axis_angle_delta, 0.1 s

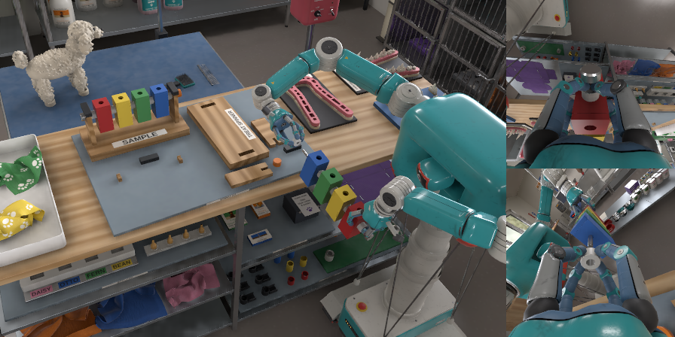R 453 -311 188, -8 98 -17, 2 -17 -99, 21, tips 0 -17 122, 17 0 122, 0 17 122, -17 0 122. L 425 52 133, 3 -29 -96, 65 73 -21, 36, tips 0 9 121, 10 0 122, 0 -40 123, -39 0 122. Base. Camera 1200 731 1256, -36 -63 -69, -89 45 6

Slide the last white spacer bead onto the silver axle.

right position: 0.0 0.5 0.0; rotation: 0.44 -0.76 -0.48 0.1; gripper: 0.6; thumb: 0.0 1.6 -0.9; index: -2.2 -0.1 -1.2; middle: -0.1 -2.3 -1.3; ring: 2.3 -0.1 -1.3
left position: 0.0 0.0 0.2; rotation: -1.00 -0.09 0.00 1.4; gripper: 2.1; thumb: 0.2 -2.2 -1.5; index: -3.7 0.8 -3.5; middle: 0.8 4.2 -2.2; ring: 4.3 0.4 -2.3
base: 0.0 0.0 0.0
